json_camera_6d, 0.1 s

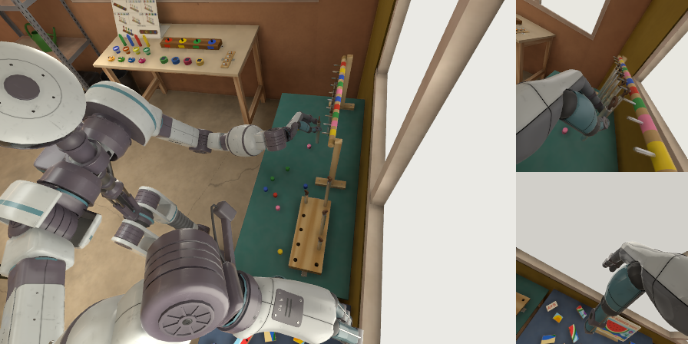R 70 231 450, 13 54 83, 96 15 -24, 119, tips 21 -14 152, 30 130 154, 6 130 155. L 271 -209 1260, 92 14 37, 9 83 -55, 2, tips 22 -43 153, 24 -75 155, 9 -56 79. Base. Camera 1253, -13 -54 -83
{"right": {"position": [0.070, 0.231, 0.450], "rotation": [0.254, -0.831, 0.495, 0.958, 0.148, -0.244], "gripper": 0.119, "thumb": [0.021, -0.014, 0.152], "index": [0.030, 0.130, 0.154], "middle": [0.006, 0.130, 0.155]}, "left": {"position": [0.271, -0.209, 1.260], "rotation": [0.388, -0.540, -0.747, 0.093, 0.829, -0.552], "gripper": 0.002, "thumb": [0.022, -0.043, 0.153], "index": [0.024, -0.075, 0.155], "middle": [0.009, -0.056, 0.079]}, "base": [0.000, 0.000, 0.000]}

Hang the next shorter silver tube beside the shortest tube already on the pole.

{"right": {"position": [0.070, 0.231, 0.450], "rotation": [0.254, -0.831, 0.495, 0.958, 0.148, -0.244], "gripper": 0.119, "thumb": [0.021, -0.014, 0.152], "index": [0.030, 0.130, 0.154], "middle": [0.006, 0.130, 0.155]}, "left": {"position": [0.284, -0.225, 1.266], "rotation": [0.388, -0.540, -0.747, 0.095, 0.830, -0.550], "gripper": 0.000, "thumb": [0.022, -0.051, 0.151], "index": [0.025, -0.068, 0.152], "middle": [0.009, -0.056, 0.079]}, "base": [0.000, 0.000, 0.000]}
